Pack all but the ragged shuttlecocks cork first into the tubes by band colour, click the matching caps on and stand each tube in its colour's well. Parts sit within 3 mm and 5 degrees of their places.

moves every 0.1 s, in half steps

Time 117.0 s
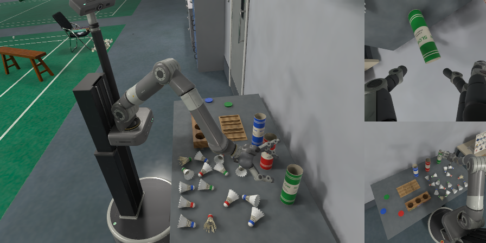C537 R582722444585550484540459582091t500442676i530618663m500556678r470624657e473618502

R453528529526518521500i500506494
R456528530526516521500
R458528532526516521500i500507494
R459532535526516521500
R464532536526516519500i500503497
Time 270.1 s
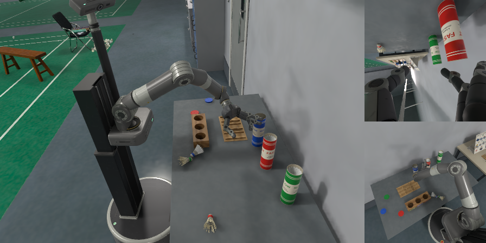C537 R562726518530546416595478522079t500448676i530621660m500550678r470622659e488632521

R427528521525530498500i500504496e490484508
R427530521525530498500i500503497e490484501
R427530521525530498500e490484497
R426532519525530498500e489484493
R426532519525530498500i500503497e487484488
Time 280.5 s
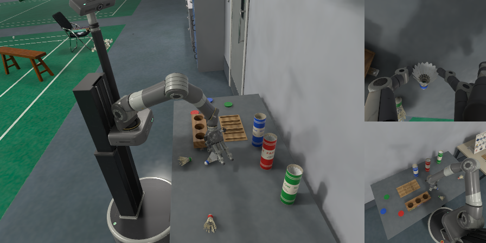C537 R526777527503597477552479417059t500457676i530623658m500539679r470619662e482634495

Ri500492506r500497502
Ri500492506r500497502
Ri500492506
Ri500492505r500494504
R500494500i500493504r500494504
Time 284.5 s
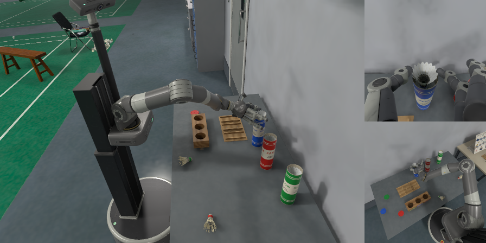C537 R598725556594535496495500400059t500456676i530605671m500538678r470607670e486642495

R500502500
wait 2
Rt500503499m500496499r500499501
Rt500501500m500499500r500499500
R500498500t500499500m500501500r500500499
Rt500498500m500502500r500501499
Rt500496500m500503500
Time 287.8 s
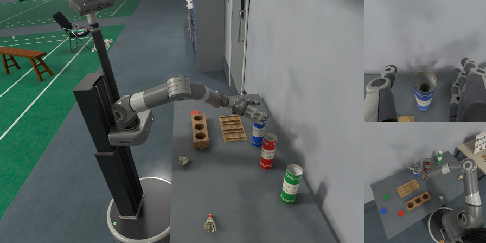C537 R598720556594535496495500400149t500413678i530593677m500585679r470589681e484638496

Rt500492497
Rt500495498m500504499r500503497
R497496503i500499500r500501499
R484482520
R468466541r500499500
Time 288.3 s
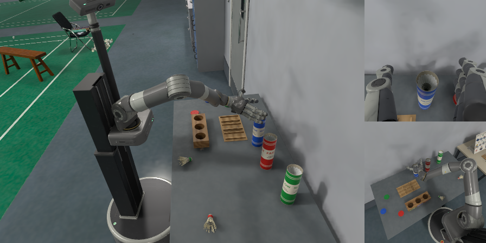C537 R596717559594535496496500400152t500407676i530590678m500590678r470591678e484636496

R452450551
R444442551e477450525
R441436544e469444521
R439432536e460438520
R436428529e449434518
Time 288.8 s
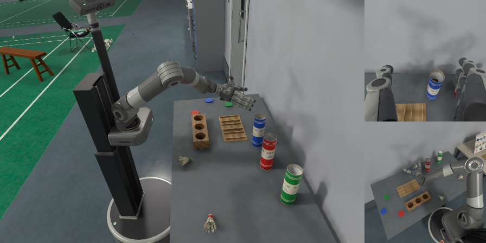C537 R580700571594535496496500400152t500407676i530590678m500590678r470590678e476621502

R435426521e440430517
R436426510e429428514
R437424501e417428512
R436422493e404428510
R440424487e395430514
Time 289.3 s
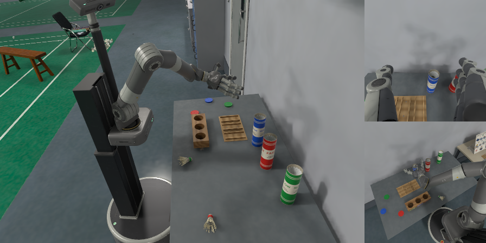C537 R562679572594535496496500400152t500407676i530590678m500590678r470590678e455602506

R449438482e401444513
R461450480
R467458480e426472500
R467460478e447490470
R467458471e467510435
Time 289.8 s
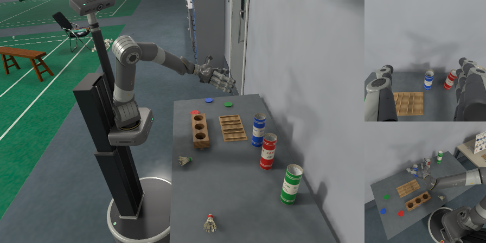C537 R551666567594535496496500400152t500407676i530590678m500590678r470590678e433592505

R467456467e480526412
R467452461e479536404
R463446447e460538404
R460444440e456544405
R467452442e463548413
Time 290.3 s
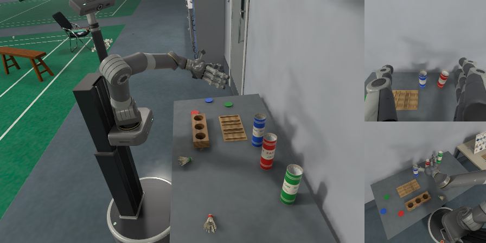C537 R540652554594535496496500400152t500407676i530590678m500590678r470590678e424602479

R480470456
R495486479
hold
R500500500
hold
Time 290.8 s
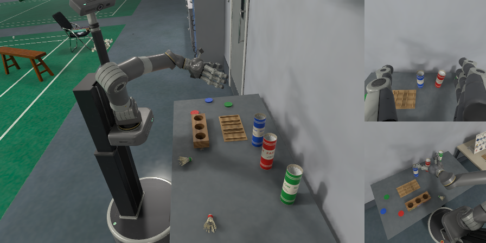C537 R539650549594535496496500400152t500407676i530590678m500590678r470590678e420606471

B500500502
B500500507
B500500515
B500500524
B500500532
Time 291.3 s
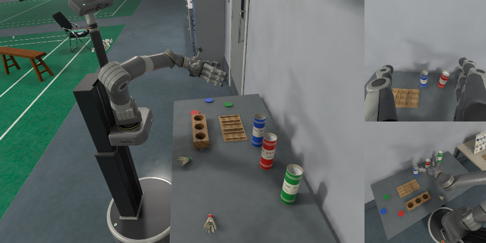C537 R537650557594535501501500400152t500407676i530590678m500590678r470590678e423606473

R501498502 B500500539
B500500546
R499500503 B500500553
B500500559
B500500564
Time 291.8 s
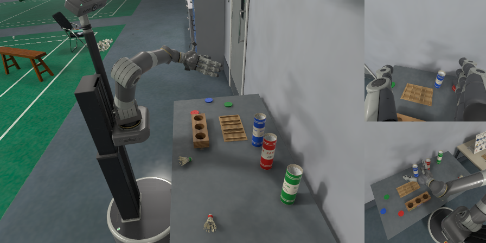C537 R530649586592535519521500402152t500407676i530590678m500590678r470590678e433606480

B500500569
B500500574
B500500577
B500500579
B500500580
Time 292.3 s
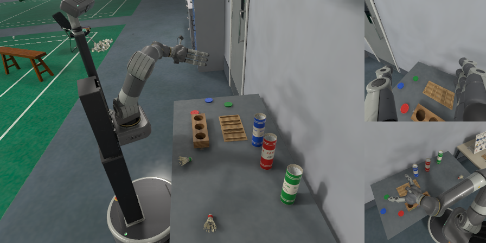C537 R508649624582535545548500412152t500407676i530590678m500590678r470590678e447606495

R500500500500498500500 B500500580
B500500581
R500500500 B500500580
B500500578
B500500575
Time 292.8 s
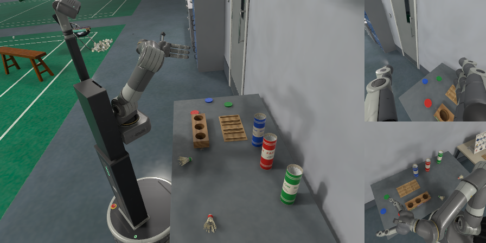C537 R475649656564535568573500431152t500407676i530590678m500590678r470590678e456606513

B500500571
B500500566
B500500561
B500500556
B500500550
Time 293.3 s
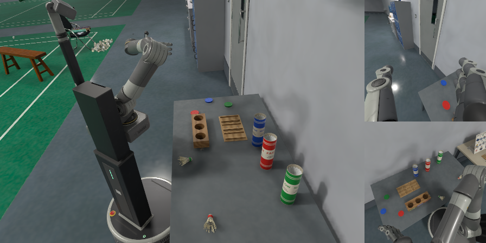C537 R444649673546535581587500451152t500407676i530590678m500590678r470590678e459606530

R502500499 B500500543
B500500535
B500500527
B500500519
R502500499 B500500511
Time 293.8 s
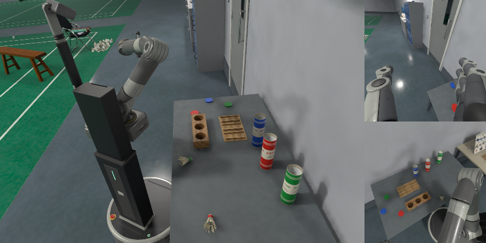C537 R428649678537535586592500461152t500407676i530590678m500590678r470590678e459607539

R504500499500502500500 B503500503
B513500500
R501500502 B528500500
B541500500
B550500500
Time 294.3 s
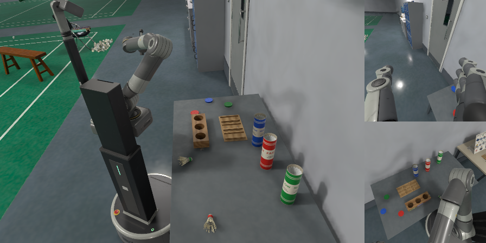C537 R435649690538535586592500460152t500407676i530590678m500590678r470590678e464606549

B553500501
B550500501
B541500501
B527500501
B511500500
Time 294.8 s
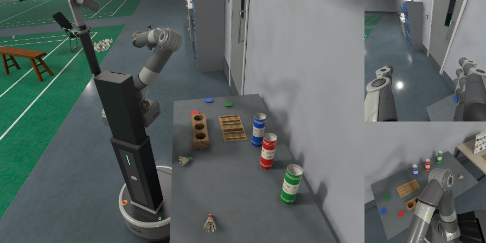C537 R445650710537535586592500460152t500407676i530590678m500590678r470590678e475606570

B502500495
B499500487
B500500477
B500500468
R502500499 B500500460
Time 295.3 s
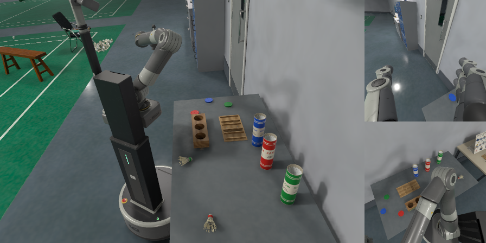C537 R456649706544535583588500453152t500407676i530590678m500590678r470590678e475606566

B500500453
R502500499 B500500445
R502500499 B500500439
B500500433
B500500429
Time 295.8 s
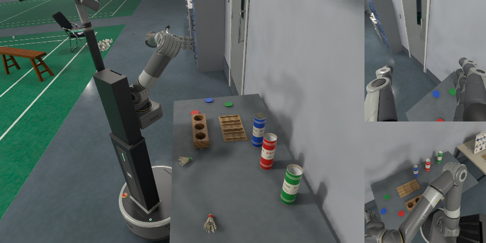C537 R487649690562535571575500434152t500407676i530590678m500590678r470590678e474606551

R502500499 B499500425
B500500422
B500500420
B500500420
B500500421
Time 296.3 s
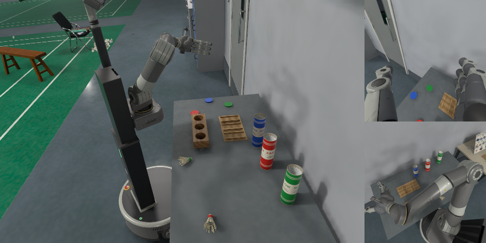C537 R521649661580535549552500415152t500407676i530590678m500590678r470590678e467607532

B500500422
B500500425
B500500429
B500500433
B500500438
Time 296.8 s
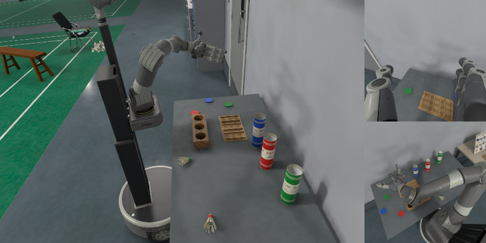C537 R543649626590535525527500404152t500407676i530590678m500590678r470590678e456607516

B500500445
B500500453
R499500503 B500500460
B500500468
B500500477
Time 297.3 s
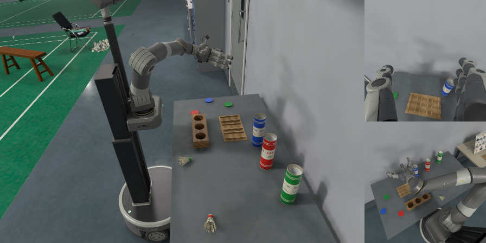C537 R551649604593535511511500401152t500407676i530590678m500590678r470590678e447606508

B500500486
R499500503
hold
hold
hold
